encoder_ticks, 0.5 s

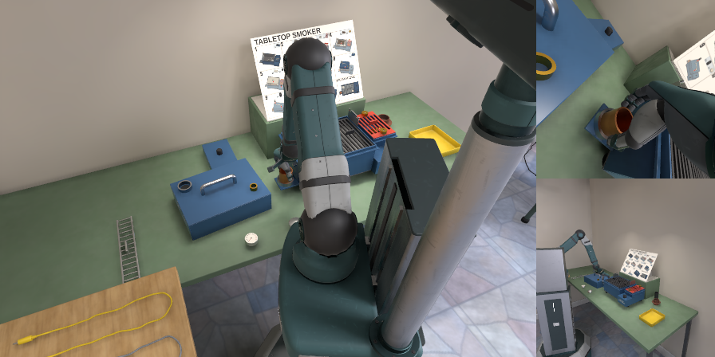R joints 79 41 122 -21 -17, 159 -494 85, -17 -6 -98, 41 -91 -1, 60, tips 15 9 124, 24 84 125, 6 84 125. Torso joints 650. Base. Camera 132 456 960, 7 -72 -69, -100 -7 -3
2948,2520,3434,1810,1855,60,15,9,124,24,84,125,6,84,125,650,0,0,2048

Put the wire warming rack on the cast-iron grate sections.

2947,2468,3449,1846,1856,60,15,9,124,24,84,125,6,84,125,650,0,0,2048
